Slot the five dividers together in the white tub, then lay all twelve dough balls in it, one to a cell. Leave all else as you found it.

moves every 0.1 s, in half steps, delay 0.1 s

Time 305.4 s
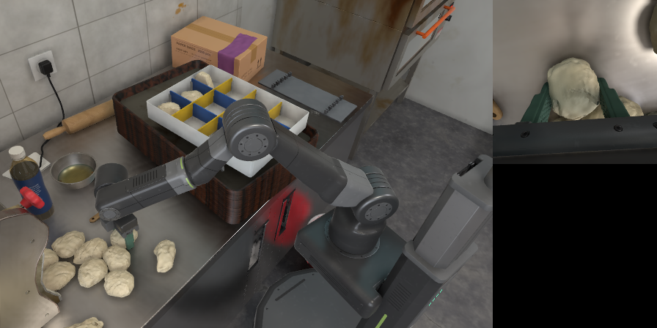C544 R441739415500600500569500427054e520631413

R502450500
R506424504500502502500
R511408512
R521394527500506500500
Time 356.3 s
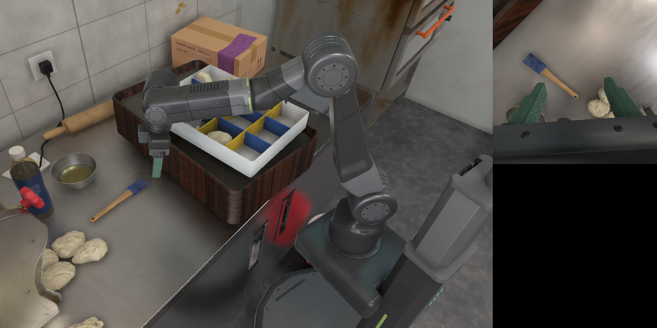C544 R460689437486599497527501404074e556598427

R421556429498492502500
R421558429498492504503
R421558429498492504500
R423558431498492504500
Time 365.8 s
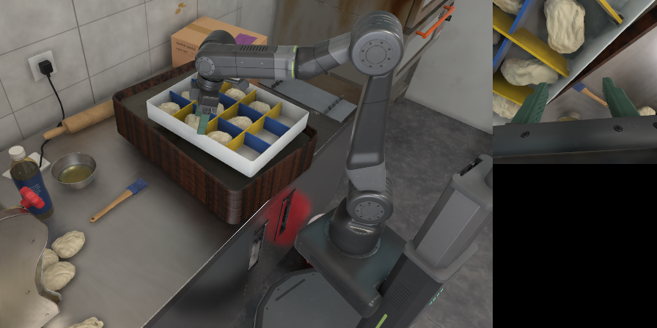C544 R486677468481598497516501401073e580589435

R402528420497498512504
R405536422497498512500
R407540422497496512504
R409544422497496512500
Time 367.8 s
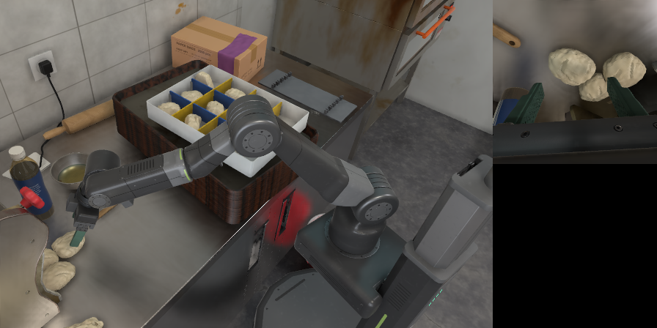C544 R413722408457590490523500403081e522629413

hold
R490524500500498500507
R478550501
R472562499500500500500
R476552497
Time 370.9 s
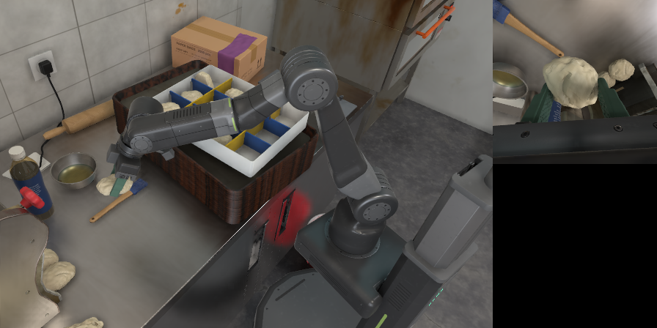C544 R440693427459591492521501402054e547604423

R605440558500502494500
R605442560502502494500
R607446559502502494500
R607450561502502494500
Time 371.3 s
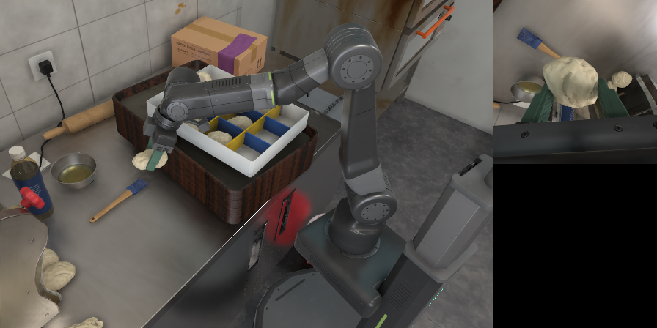C544 R462681439462592493520500402054e567593428

R607452563502502492497
R607456565502502492496
R609462567502502494509
R609468569502502494497
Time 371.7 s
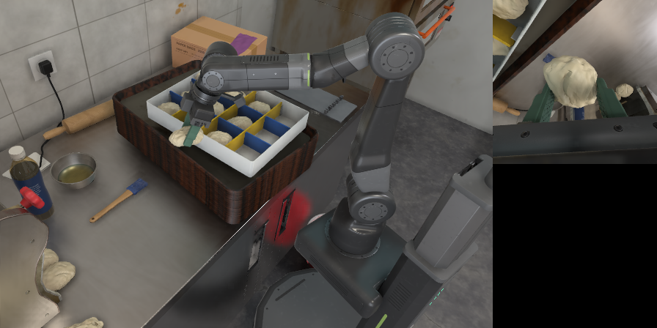C544 R484671452466594494518500402051e587588431

R609472571502504492500
R609478571
R609482573502502494500
R611488575502502494500
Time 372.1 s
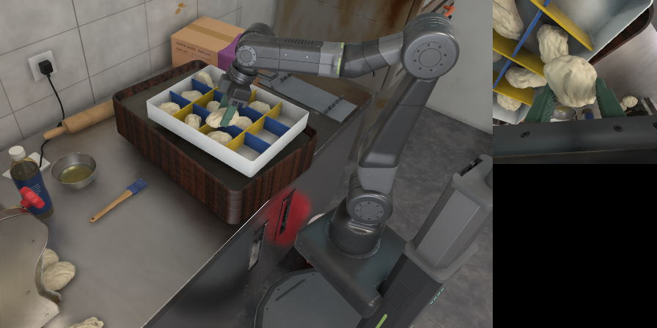C544 R507666467469595495516500401049e603586430

R609494575502502492500
R609500575502502494500
R607506575502502494500
R607510575502502494500
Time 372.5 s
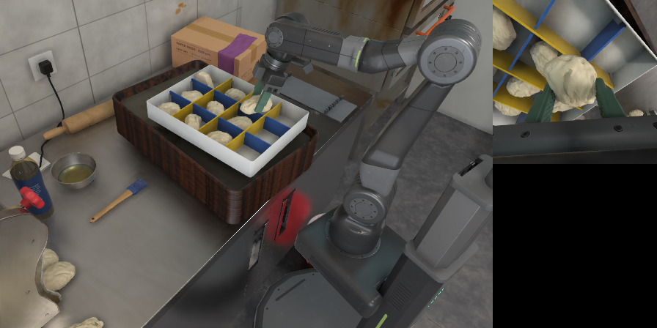C544 R530665483473596496515500401049e612586426

R603516572
R589522562502500496500
R566526547
R537518526
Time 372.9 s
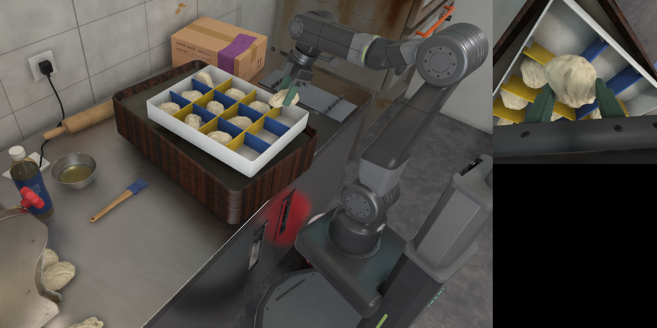C544 R550669497475597497515500401048e612586423

hold
hold
R498500500500502498500
R500500502
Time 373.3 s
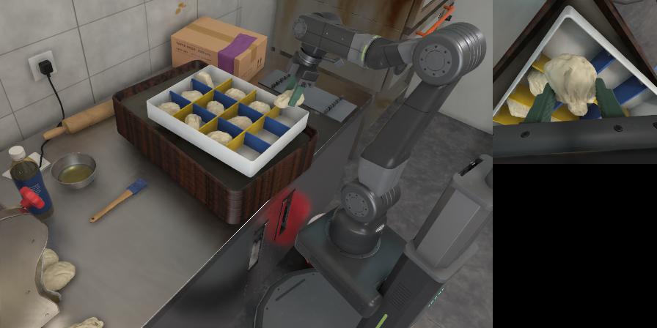C544 R553670499475597497514501401048e611586424

hold
R500502500500500500497
R498526502500500500496
R498550504500500500509
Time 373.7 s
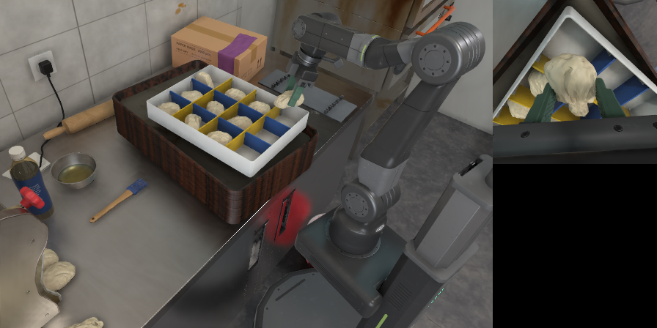C544 R553671499476597497514500401048e611586424

R498562504500500500497
R498564500
R500564498
R500560500502500500496
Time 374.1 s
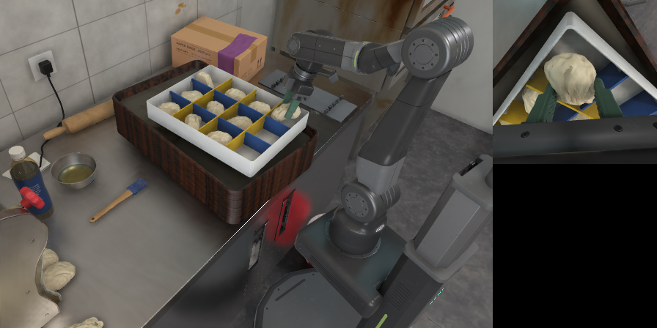C544 R553685500476597497514500401044e607586428

R500546500
R500532500500500500519
R502518500
hold
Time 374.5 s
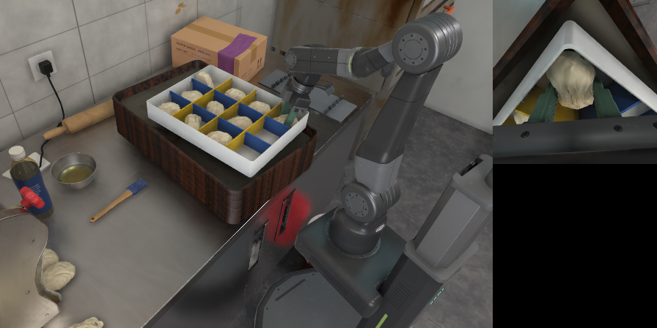C544 R553694500476597497514500401043e603586433

hold
hold
hold
R500462498
R496428496
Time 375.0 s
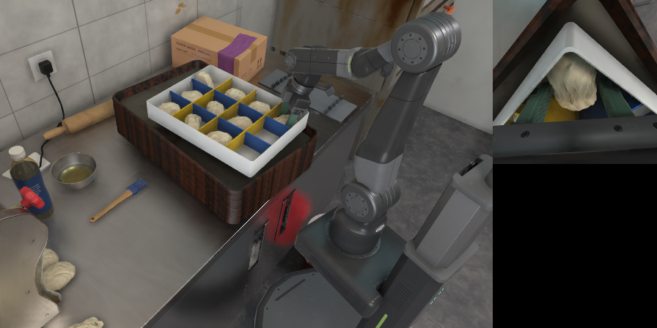C544 R553694500476597497514500401062e603586433

R479422481500500502500
R456438464500500502503
R430458445498500504500
R411474430498502508505
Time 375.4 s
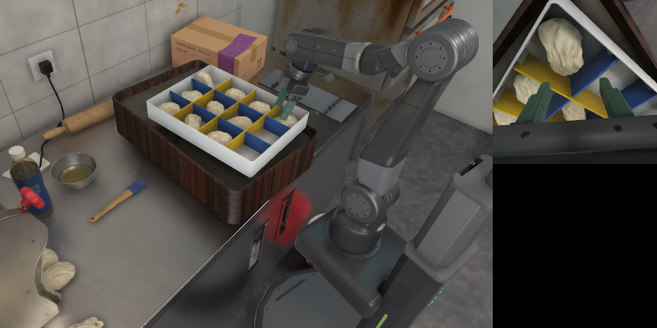C544 R546679495475597497514501401062e609586427

R401484424498502510500
R399488422498502510508
R399494424498502510500
R397498424499504512511
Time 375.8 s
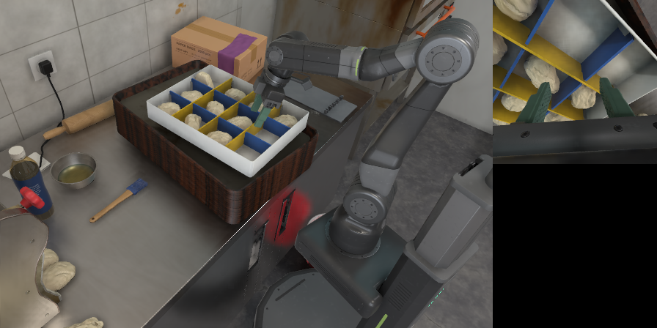C544 R526676479470595497512501401062e611586426

R397502424497504514500
R397504424497504514500
R397508424499504514500
R397512424499504514505
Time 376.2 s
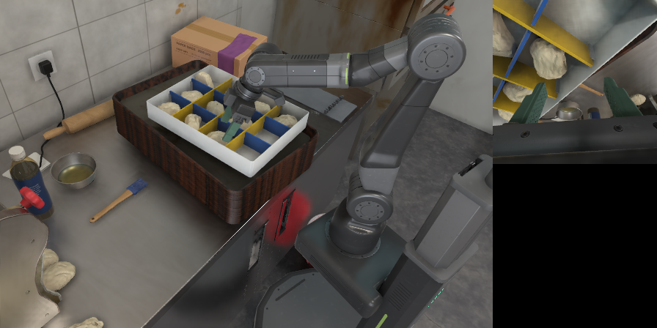C544 R504676462461592497509501400073e606586429

R397516426499504514500
R397520428499506514500
R399524428499506516500
R399528428499504516505
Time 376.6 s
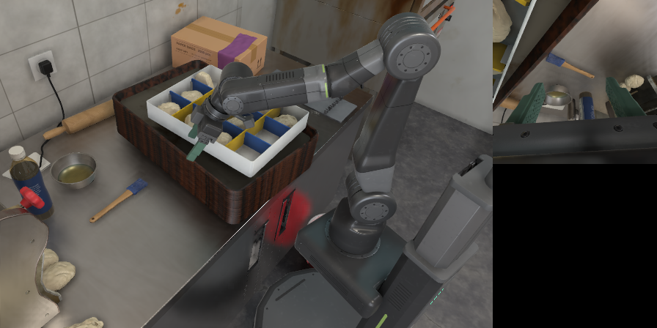C544 R482680446453588499505501400078e593587429

R401530428499504514500
R401532428499506514500
R401536430499506514500
R403538432499504514500
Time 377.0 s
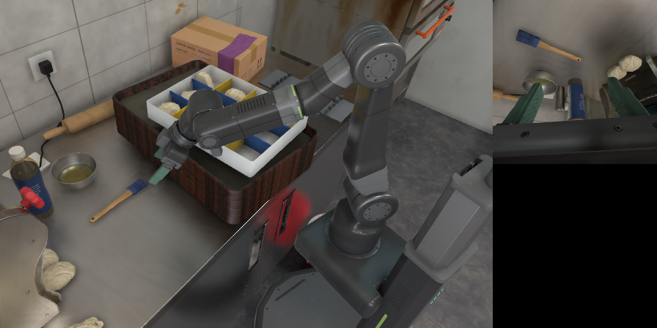C544 R461686431445583500501501400083e576590425

R403542432499504514500
R405544434501504514500
R405546434501504512500
R405548436501504512500
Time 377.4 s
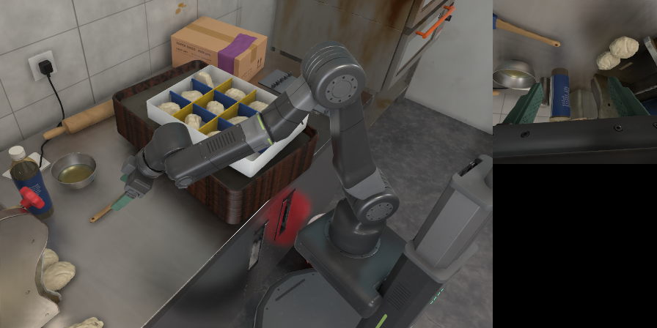C544 R441695416438578502497501400083e557598418

R407552438498504510500
R407556438498504510500
R408560444500504508500
R412564450500504506500
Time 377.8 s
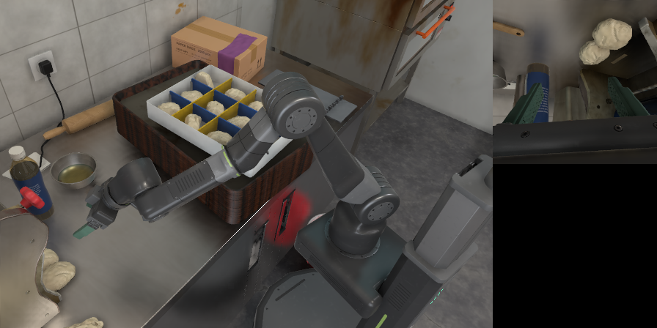C544 R421706402433574504494500400083e539612409

R424562463
R439558473
R451554484
R462550492
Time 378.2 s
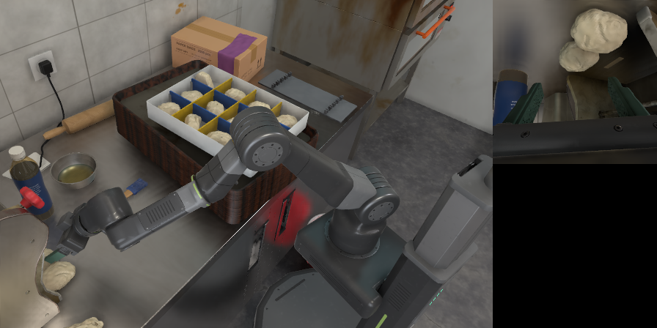C544 R405719394432573505492500400083e525628403

R478530497500502500500
R494510500
hold
hold
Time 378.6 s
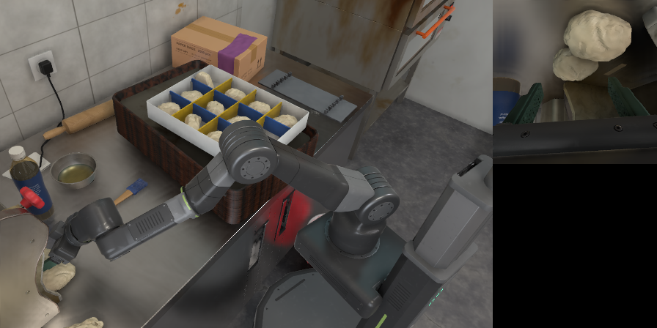C544 R401724393432573506492500400083e520636401

hold
hold
R488522501500500500504
R472544501
R464552504
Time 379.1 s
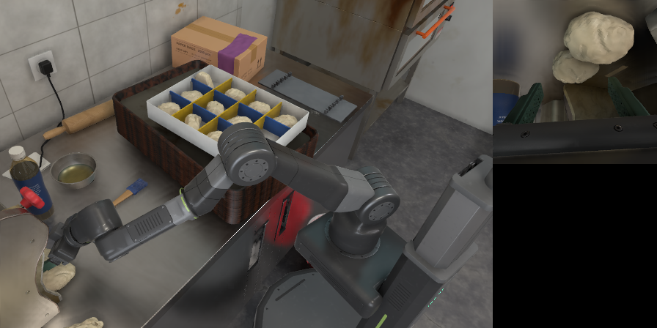C544 R399728393432573506492500400083e519637401

R464540504
R470532503
R476526503
R486514503
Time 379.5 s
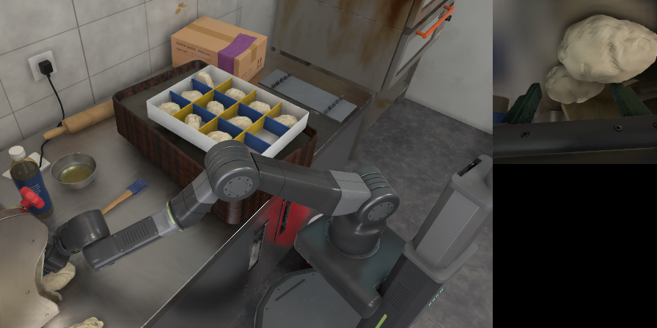C544 R392737393432574506492500400087e512649400

hold
hold
R502498502500500502467
hold
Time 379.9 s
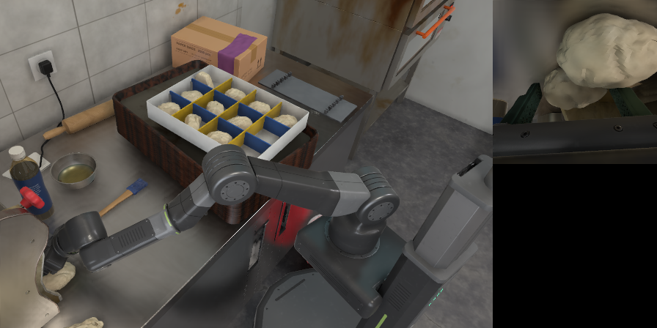C544 R390738394432573506492500400087e511652400

hold
hold
R502498500
hold
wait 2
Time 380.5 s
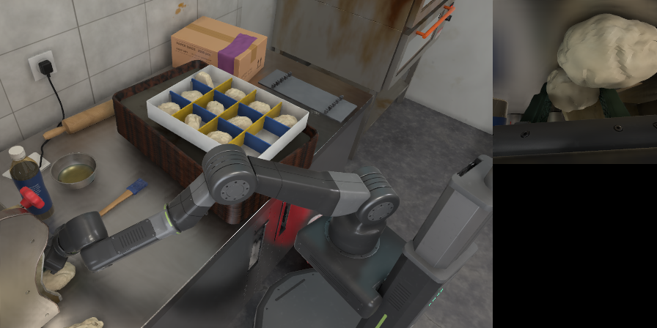C544 R390738394432573506492500400055e511652400

hold
hold
R502496500500500500497
R502496500500500500496
R502496500500500500508
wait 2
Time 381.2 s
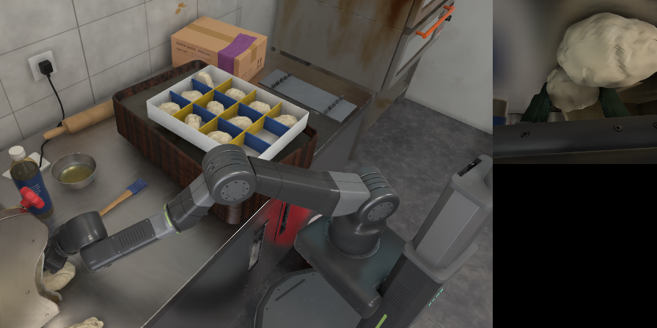C544 R390738394432573506492500400052e511652400

hold
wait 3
R504476500
R504454500
R510428502
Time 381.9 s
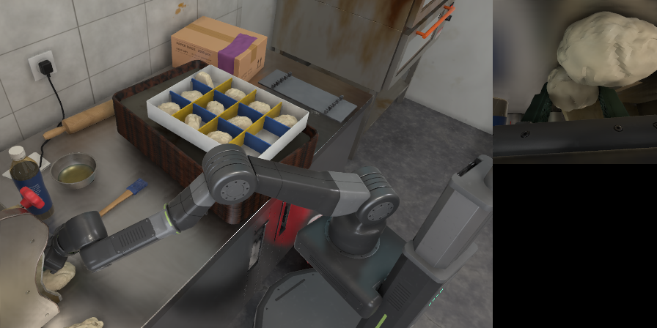C544 R390737394432573506492500400054e511651400

R520416509500498500500
R547408522500498498500
R576416535500498494500
R594426542500496492500
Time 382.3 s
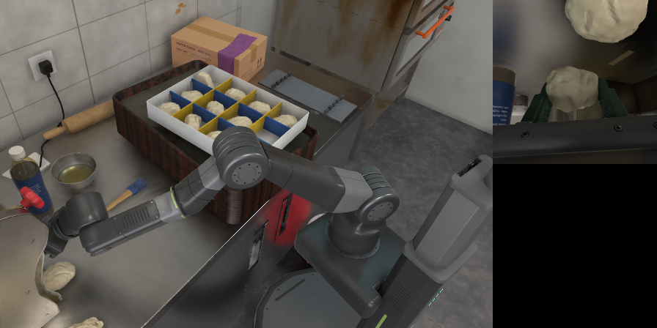C544 R395720396432573505493500400053e518638403

R602436546498494492497
R604442548500494490496
R606444548499496488509
R606444548499496486500
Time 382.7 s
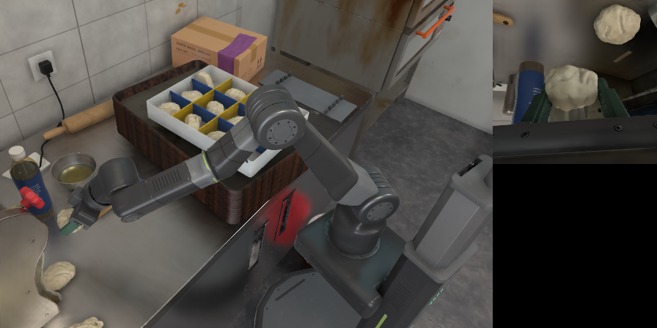C544 R415706406436577502496500400053e534616410

R608444547499494484497
R608444545499494484500
R608446547501494484500
R606446548501494484500
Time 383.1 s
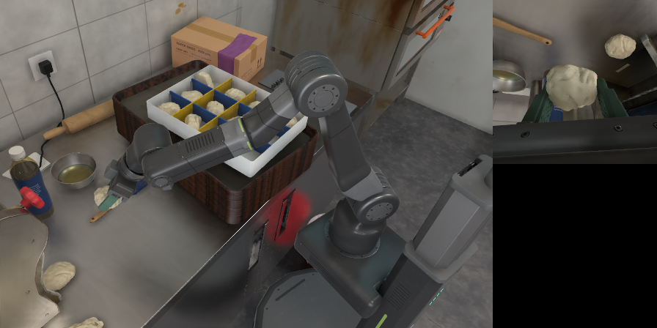C544 R438694416444583500500500400050e552601417

R606446548501494484500
R608446549501494484500
R610448551501494484500
R610452551501494484500
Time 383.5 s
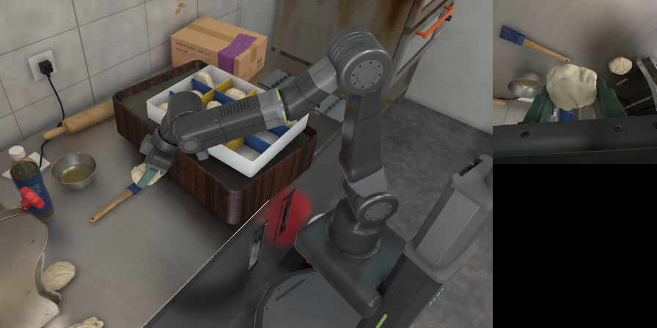C544 R460683426453588498505500400050e571592424

R610456553501494484500
R610460555501494484500
R613464557501494484500
R613470557501496486500
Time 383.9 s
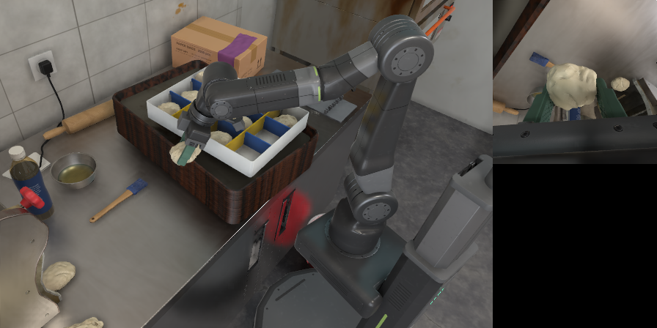C544 R483674437463593497509500400050e591587428

R613476559501496486500
R613484561501496488500
R611492561501496488500
R594504552
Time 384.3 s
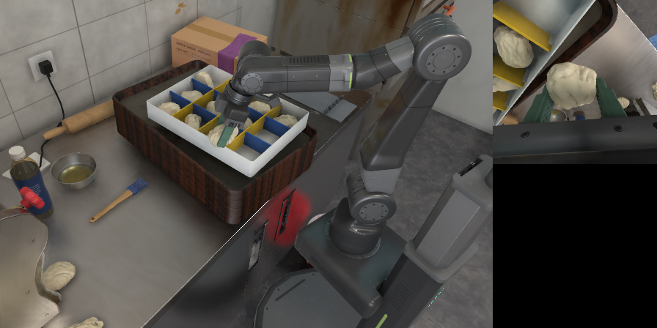C544 R504669448470595496513500401050e609586429

R572514541502500494497
R541514522502500494496
R514506509500500496509
R500500502
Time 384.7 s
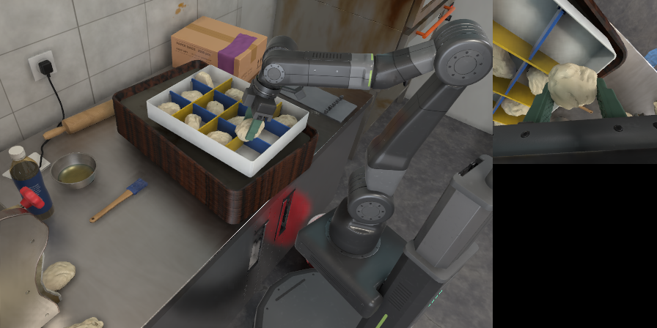C544 R522671458475597497514500401050e618586426

R498498500500500500497
R500498500
hold
R500500502500500500496
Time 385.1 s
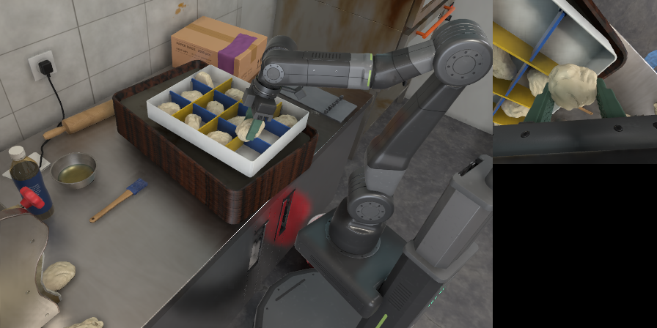C544 R522671459476597497514500401047e618586426

R500500500
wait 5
R500500502
hold
hold
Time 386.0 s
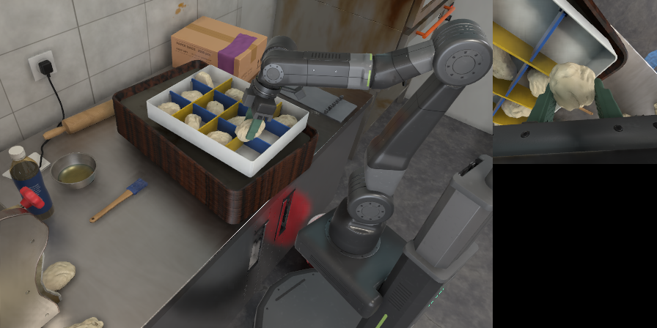C544 R522671459476597497514500401044e618586427

hold
R502524502
R504550502
R504562502
R502560500
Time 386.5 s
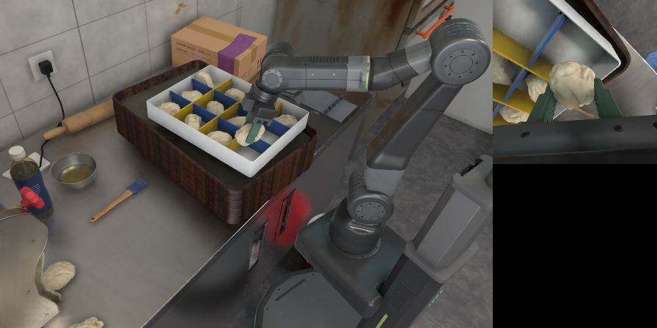C544 R522676459476597496514500401044e616586427

R500558500
R500554500
R502544500
R502532500500500500513
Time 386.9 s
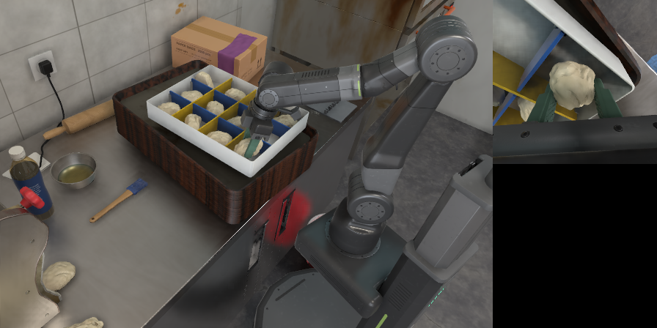C544 R522689459476597496514500401044e610586428

R500516500
hold
hold
hold
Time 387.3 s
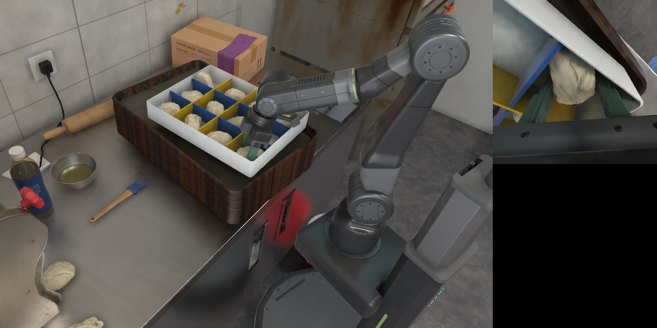C544 R522693459476597496514500401057e607586429

hold
R502460500
R496426498
R469422483500496502503
